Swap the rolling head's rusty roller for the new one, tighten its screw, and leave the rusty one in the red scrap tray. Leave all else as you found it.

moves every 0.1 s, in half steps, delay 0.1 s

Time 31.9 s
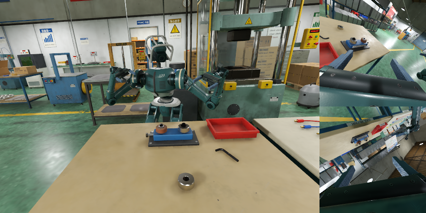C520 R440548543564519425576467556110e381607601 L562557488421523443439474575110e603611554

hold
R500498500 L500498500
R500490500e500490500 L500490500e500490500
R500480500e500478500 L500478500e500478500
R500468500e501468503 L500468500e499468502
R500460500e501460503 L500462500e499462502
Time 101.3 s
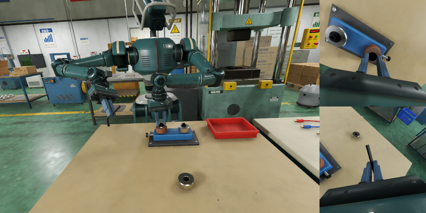C520 R449560390538565434444459428007e367519469 L497589424500600500401500483024e567538450

L500498500500604500500
L500500500500606500500
L500500500500606500500
L500500500500604500500
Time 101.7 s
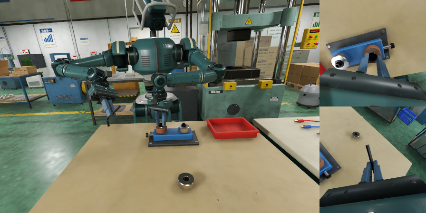C520 R449560390538565434444459428007e367519469 L497589424500600500418500557024e568534449

L499500502499604502500
L500500500499606502500
L500500500500606500500
L500500500500604500500
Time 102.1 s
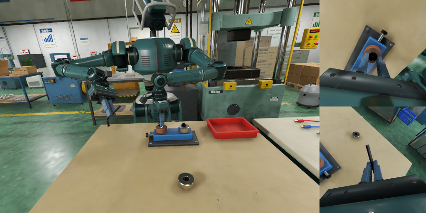C520 R449560390538565434444459428007e367519469 L497589424499600500481500598024e569530448

L500500500500604500500
L500500500500606500500
L500500500500606500500
L500498500499604502500
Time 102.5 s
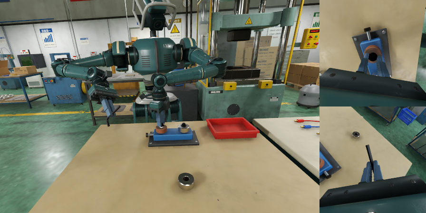C520 R449560390538565434444459428007e367519469 L497589424500600500555500584024e568527447

L502500501499604502500
L502500501500606500500
L500500500500606500500
L498500499500606500500
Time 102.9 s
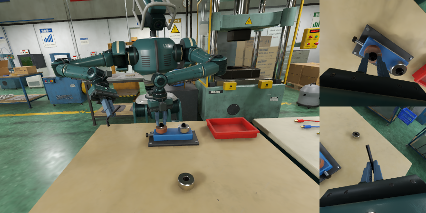C520 R449560390538565434444459428007e367519469 L497589424500600500598500521024e569524446

L500500500500604500500
L500500500500604500500
L500500500500606500500
L500500500500596500500
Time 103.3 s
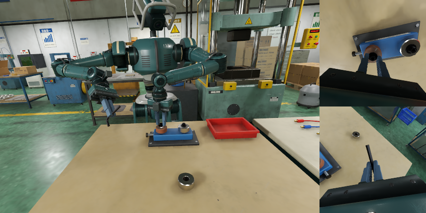C520 R449560390538565434444459428007e367519469 L497589424500600500585500447024e568522446

L500500500500558500500
hold
hold
L500500500500500500476
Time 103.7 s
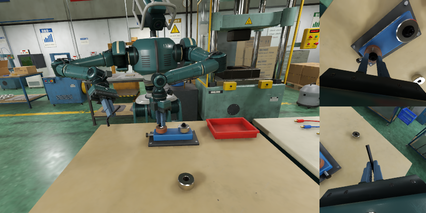C520 R449560390538565434444459428007e367519469 L497589424500600500561500421024e568520445

hold
hold
hold
hold
L500500500500472500500
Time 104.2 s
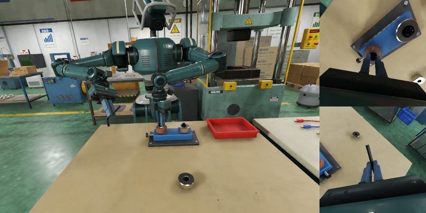C520 R449560390538565434444459428007e367519469 L497589424500600500561500421015e568520445

L500500500500430500500
L500500500500402500500
L500500500500394500500
L500500500500392500500
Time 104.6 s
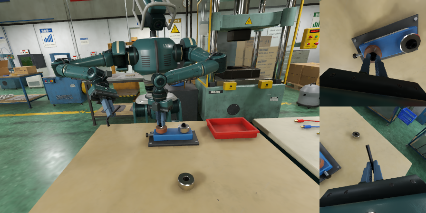C520 R449560390538565434444459428007e367519469 L497589424500600500588500453015e568521445

L500500500500392500500
L500500500500392500500
L500500500500392500500
L499500502500392500500
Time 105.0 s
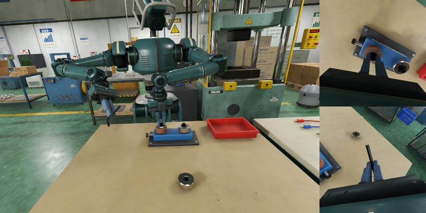C520 R449560390538565434444459428007e367519469 L497589424500600500595500530015e568524446

L499500502500394500500
L498500499502392501500
L498500499502392501500
L498500499500392500500e497524505
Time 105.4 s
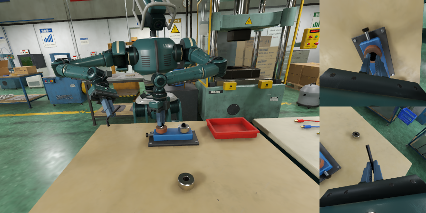C520 R449560390538565434444459428007e367519469 L497589424500600500545500589015e569526447

L498500499500392500500
L498500499500392500500
L498500499500394500500
L498500499500394500500
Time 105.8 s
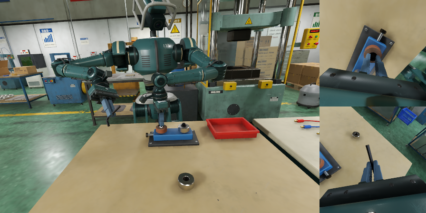C520 R449560390538565434444459428007e367518469 L497589424500600500468500595015e569531448

L498500499500392500500
L498500499500392500500
L498500499500392500500
L498500499500392500500
